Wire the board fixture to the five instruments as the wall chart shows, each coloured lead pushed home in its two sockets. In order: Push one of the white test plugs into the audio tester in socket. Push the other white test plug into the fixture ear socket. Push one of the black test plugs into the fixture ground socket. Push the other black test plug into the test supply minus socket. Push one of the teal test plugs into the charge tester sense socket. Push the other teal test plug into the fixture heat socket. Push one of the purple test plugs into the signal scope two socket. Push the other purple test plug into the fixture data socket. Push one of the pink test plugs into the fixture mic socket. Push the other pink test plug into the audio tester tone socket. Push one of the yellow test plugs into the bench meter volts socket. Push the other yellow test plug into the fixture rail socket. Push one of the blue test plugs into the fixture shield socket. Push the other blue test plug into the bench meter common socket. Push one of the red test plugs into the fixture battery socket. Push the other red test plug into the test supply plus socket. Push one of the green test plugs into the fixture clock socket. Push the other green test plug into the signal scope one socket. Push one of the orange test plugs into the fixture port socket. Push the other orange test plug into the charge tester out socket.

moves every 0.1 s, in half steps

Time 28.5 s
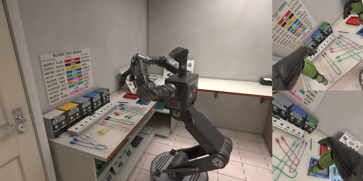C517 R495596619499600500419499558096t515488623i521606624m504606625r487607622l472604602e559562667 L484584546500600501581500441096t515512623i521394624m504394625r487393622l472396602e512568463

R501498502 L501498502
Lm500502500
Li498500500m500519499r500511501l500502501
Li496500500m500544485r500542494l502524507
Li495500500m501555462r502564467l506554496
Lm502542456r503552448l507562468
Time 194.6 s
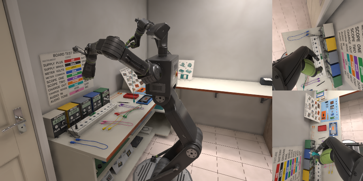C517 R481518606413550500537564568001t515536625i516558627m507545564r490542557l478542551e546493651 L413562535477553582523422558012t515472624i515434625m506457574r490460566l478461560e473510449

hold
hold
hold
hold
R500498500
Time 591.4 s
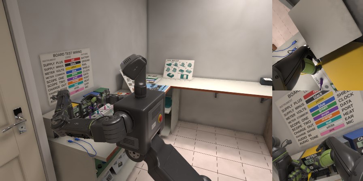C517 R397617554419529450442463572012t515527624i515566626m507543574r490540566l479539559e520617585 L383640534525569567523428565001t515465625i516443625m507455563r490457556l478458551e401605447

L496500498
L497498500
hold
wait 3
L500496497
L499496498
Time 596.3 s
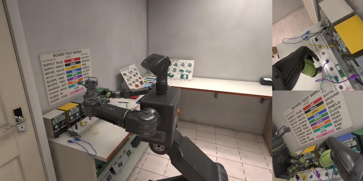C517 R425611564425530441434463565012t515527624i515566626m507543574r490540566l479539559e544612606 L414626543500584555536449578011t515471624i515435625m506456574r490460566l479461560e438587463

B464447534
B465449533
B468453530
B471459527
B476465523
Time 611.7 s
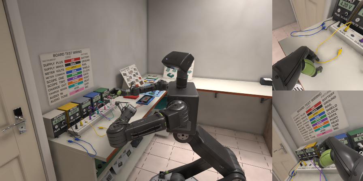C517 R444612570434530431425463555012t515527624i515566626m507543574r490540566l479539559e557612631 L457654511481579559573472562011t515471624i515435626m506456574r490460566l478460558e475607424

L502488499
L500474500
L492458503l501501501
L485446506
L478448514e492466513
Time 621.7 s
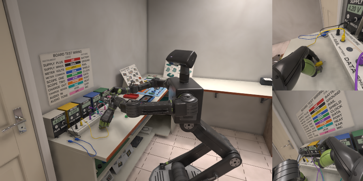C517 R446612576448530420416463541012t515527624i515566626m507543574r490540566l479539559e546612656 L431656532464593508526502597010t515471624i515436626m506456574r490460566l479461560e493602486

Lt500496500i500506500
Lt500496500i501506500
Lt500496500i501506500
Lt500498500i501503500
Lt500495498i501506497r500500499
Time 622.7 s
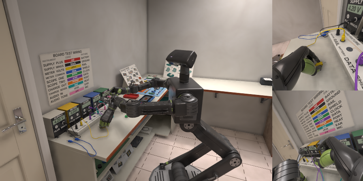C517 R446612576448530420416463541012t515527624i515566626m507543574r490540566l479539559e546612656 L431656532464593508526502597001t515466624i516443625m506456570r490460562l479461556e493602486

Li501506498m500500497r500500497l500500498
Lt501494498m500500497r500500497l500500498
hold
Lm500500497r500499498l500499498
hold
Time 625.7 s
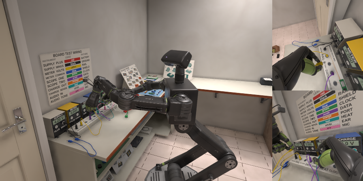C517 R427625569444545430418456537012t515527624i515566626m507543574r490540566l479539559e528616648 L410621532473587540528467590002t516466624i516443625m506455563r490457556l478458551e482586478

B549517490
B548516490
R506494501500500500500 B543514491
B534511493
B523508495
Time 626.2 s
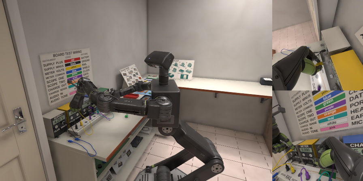C517 R404626567442545432419457540012t515527624i515566626m507543574r490540566l479539559e508616643 L386622531475588541531467589002t516466624i516443625m506455563r490457556l478458551e455586474

B510503498
L508494497
hold
hold
R495502496
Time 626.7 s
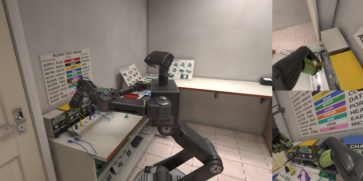C517 R404625568442545432419457540012t515527624i515566626m507543574r490540566l479539559e506616643 L386621531474587541531467589002t516466624i516443625m506455563r490457556l478458551e453586474

hold
hold
hold
hold
hold
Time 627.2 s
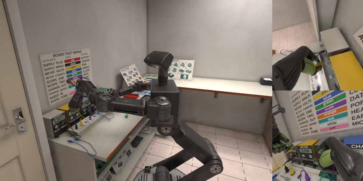C517 R403625568442545432419457540012t515527624i515566626m507543574r490540566l479539559e506616642 L385622531474587541531467589002t516466624i516443625m506455563r490457556l478458551e453586474

hold
L502496499509502498500
L501500502516504498500
L497534500516504498500
L496566501513502498500
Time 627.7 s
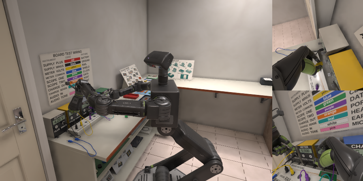C517 R403625568442545432419457540012t515527624i515566626m507543574r490540566l479539559e505616642 L385624531477584549533459585002t516466624i516444625m506455563r490457556l478458551e452589471

L496562501509502498500
L498538501
L502516499
Lt502491497
hold
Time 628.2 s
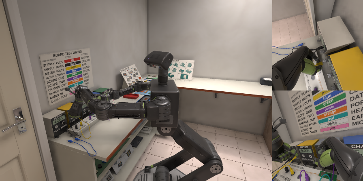C517 R403625568442545432419457540012t515527624i515566626m507543574r490540566l479539559e506616642 L384634532478582552533456583002t516466624i516443625m506455563r490457556l478458551e452595469

hold
hold
L501504502
L502512506
L503522508500502500500
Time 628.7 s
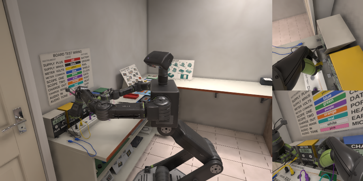C517 R403625568442545432419457540012t515527624i515566626m507543574r490540566l479539559e506616642 L384637533478582552533456583002t516466624i516443625m506455563r490457556l478458551e452596470

L502526509500504500500
L499518508500504500500
L496510505
hold
L500498500
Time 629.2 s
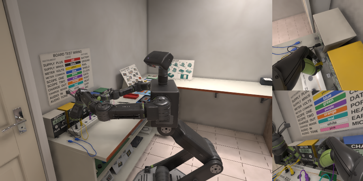C517 R403625568442545432419457540012t515527624i515566626m507543574r490540566l479539559e506616642 L383641535480583553535456583002t516466624i516443625m506455563r490457556l478458551e452598472

hold
hold
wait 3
L502498499
L500498500
L498498501
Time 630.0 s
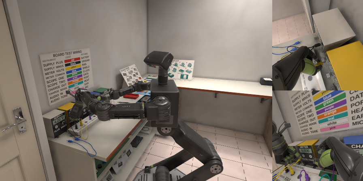C517 R403625568442545432419457540012t515527624i515566626m507543574r490540566l479539559e506616642 L383641535479582553535456583002t516466624i516443625m506455563r490457556l478458551e452598473

L497496502
L496496501
L497498500t500491497
L499498498
hold
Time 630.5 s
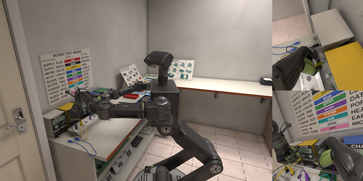C517 R403625568442545432419457540012t515527624i515566626m507543574r490540566l479539559e506616642 L382641536479582553535456583002t515466624i516443625m506455563r490457556l478458551e452598474

hold
hold
L500498503t502487496i502512496
L498500507t503483494i503516493
L496498505t503481493i503518492
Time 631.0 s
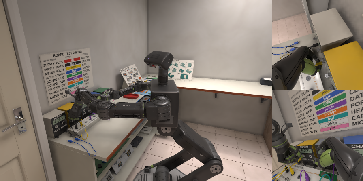C517 R403625567442545432419457540012t515527624i515566626m507543574r490540566l479539559e506616642 L381641537480583552535456583001t515465624i516443625m506455563r490457556l478458551e453598476

L496498505t503478491i504522490
L497496502t504474489i505525488
L497494502t505471487i506529485
L497494502t505468484i506532482
L498494501t506465482i508535480
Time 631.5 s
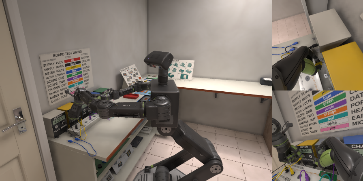C517 R403625568442545432419457540012t515527624i515566626m507543574r490540566l479539559e506616642 L381640537480583552535456583000t515464623i516443625m506455563r490457556l478458551e453597477

L498494504
L498496507t506466482i508535479
L496498508e501490514
L496498508e501488512
L496494508e502488509
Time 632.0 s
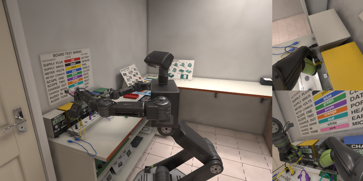C517 R403625567442545432419457540012t515527624i515566626m507543574r490540566l479539559e505616642 L380640537480583552534456583000t514463623i516443625m506455563r490457556l478458551e453596479

Le500490510
hold
L496494508503502500500
hold
hold
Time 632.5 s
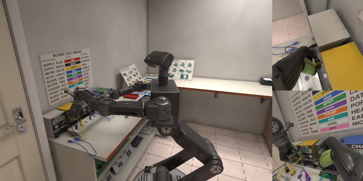C517 R403625567442545432419457540012t515527624i515566626m507543574r490540566l479539559e505616642 L380640538480583552534456583000t514462623i516442625m506455563r490457556l478458551e453595480

Lt508468483
hold
hold
L497496510
L497496512
L495496514
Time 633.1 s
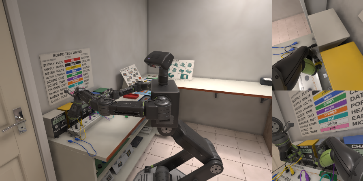C517 R403625567442545432419457540012t515527624i515566626m507543574r490540566l479539559e505616642 L380640538480583552534456583000t514462623i516442626m506455563r490457556l478458551e453595480

hold
L495496511
L496494508
L499492508
L497492510
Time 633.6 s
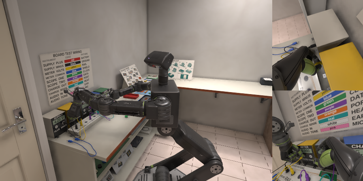C517 R403625567442545432419457540012t515527624i515566626m507543574r490540566l479539559e505616642 L379640538480583552534456583000t515462623i516442626m506455563r490457556l478458551e453594481

L498492511
hold
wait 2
L500494510
hold
hold
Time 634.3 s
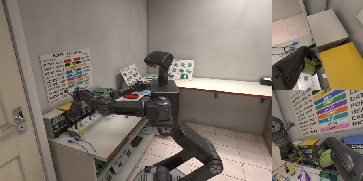C517 R403625567442545432419457540012t515527624i515566626m507543574r490540566l479539559e505616642 L379640538480583552534456583000t515462623i516442626m506455563r490457556l478458551e453594482

hold
Lt508469484
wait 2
L502494506t504483494i504520492
L504496502t499500500i500501500
L504498499t499502500i499498500
L504498499t499504499i497497499
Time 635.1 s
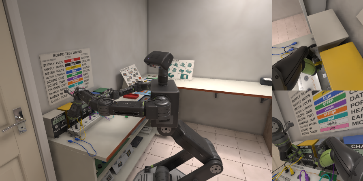C517 R403625568442545432419457540012t515527624i515566626m507543574r490540566l479539559e506616642 L379640538480583553535456583002t515464623i516439626m506455563r490457556l478458551e453595480

L506498498t500508500i499494499m500500502r500501502l500501501
Lt500508501i499494499m500503504r500503503l500500503
Lm500500505r500502506l500501503
Li499499500m500500504l501503504
Li500501500m500501504r500500503l501502505
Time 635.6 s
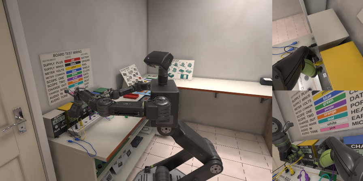C517 R403625568442545432419457540012t515527624i515566626m507543574r490540566l479539559e506616642 L380640538480582553535455582013t515472624i515433625m506456568r490460562l478461555e453595478

Lm500500506r500500502
R503496500t501499501i500499500 L502494496i500501500m500500506r500500504l500500503
R513484511t501504500i501494499m500501499 L505476489t501494499i501506499m500499503r500500503
R521470525t500502501i500499500m500501500 L508452484t500499500i500502500m500500502
R526456538499504498500t501507498i501493498m500500499 L511428477501500502500t501492499i501509498m500500499r500500499l501500499
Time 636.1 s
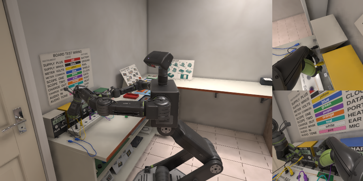C517 R406621572442545432419457541009t515529624i516563625m507544574r490540566l479539559e508613645 L381633536480582553535455582008t515469623i515437625m507457574r490460565l478461559e452593476

R523448548498508494500t499500500i500502500m499500501 L513414473t500503501i500498501m500500501r500500501l501500500
R509450543495518486500t500499500 L511422475502498503500t501494499i501506499m500500499r500500499l500500499e501460474
R492458530493528478500i499504501 L509440481505496506500t499504501i499496501m500500501r500500501l500500501
R479470518493532473500 L505458486506496505500t500503501
R468474511493534473500e447474479 L501470492506496505500
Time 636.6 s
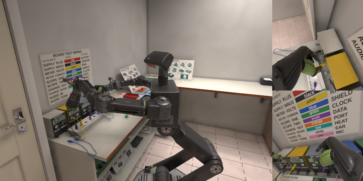C517 R405611582436552443425474561010t515529624i515564625m506544575r490540566l479539559e509604647 L382617531475579555534454582009t515470624i515437625m507457574r490460566l479461560e452584469

R464480504494536475500e435476468 L502480496505496506500
R464484502496536478500 L502484499505496506500
R474488499498528484500 L503490500506498505500
R486492498500518490500
R493494498 L502498499501500502500
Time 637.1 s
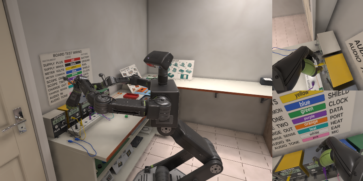C517 R397608583433560457439487578010t515529624i515565625m506544575r490540566l479539559e495599639 L382614531470576558535452581010t515471625i515436625m507457574r490460566l479461560e452584466

hold
R502498499500500500500
hold
hold
B499504499
B498511496
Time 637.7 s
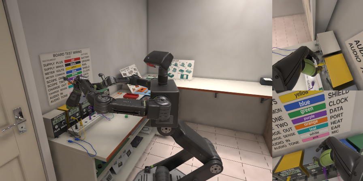C517 R397608583433560457439488579010t515529624i515565625m506544575r490540566l479539559e494599638 L382614531470576558535452581010t515471625i515436625m507457574r490460566l479461560e452584465

B497519492
L503496490 B495527489
B493534487
B492540484
B492546482
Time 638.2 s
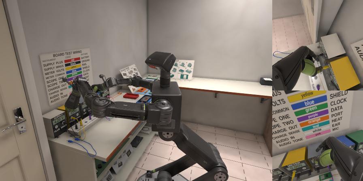C517 R401608574431560460442488581010t515529624i515565625m506544575r490540566l479539559e501599624 L384614523472576559538452579010t515471625i515436625m507457574r490460566l479461560e452584453

B491552479
B490557477
B489561476
B489565475
B489567474
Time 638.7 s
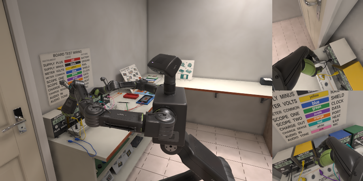C517 R409608553428560467450488586010t515529624i515565625m506544575r490540566l479539559e512599595 L387614504478576561545452575010t515471625i515436625m507457574r490460566l479461560e448584429

B488568473
B488569473
B488569472
B488568473
B488566474
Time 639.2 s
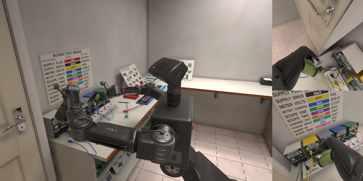C517 R415608529424560475460488591010t515529624i515565625m506544575r490540566l479539559e523599560 L389614482485576563553452570010t515471625i515436625m507457574r490460566l479461560e441584402

B489563475
B490560476
B491555478
B491550480
B492543483
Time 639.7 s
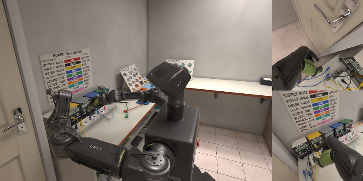C517 R418608508423561482468487594010t515529624i515565625m506544575r490540566l479539559e529599530 L388614464491576565559452565010t515471625i515436625m507457574r490460566l479461560e434584379

B493537486
B494530488
B496523491
B497516494
B499508497
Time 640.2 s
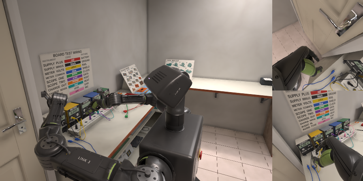C517 R419608497422561485472487595010t515529624i515565625m506544575r490540566l479539559e530599515 L387614455493576565561452563010t515471625i515436625m507457574r490460566l479461560e429584368

hold
hold
hold
hold
hold
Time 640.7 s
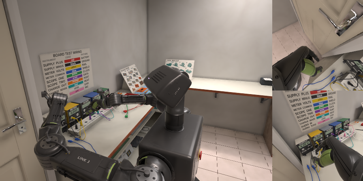C517 R419608498422560485472488595010t515529624i515565625m506544575r490540566l479539559e531599514 L387614455493576565562452563010t515471625i515436625m507457574r490460566l479461560e429584368

hold
hold
hold
R502506493498508497500
R504518485497516492500
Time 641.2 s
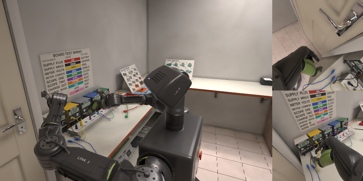C517 R420609497422562487476489596010t515529624i515565625m506544575r490540566l479539559e530599514 L387614455493576565562452563010t515471625i515436625m507457574r490460566l479461560e429584368

R502536476495524489500
R504550472493532488500
R504558472495536486500
R506562471496538488500e434518467
R506566471496538488500
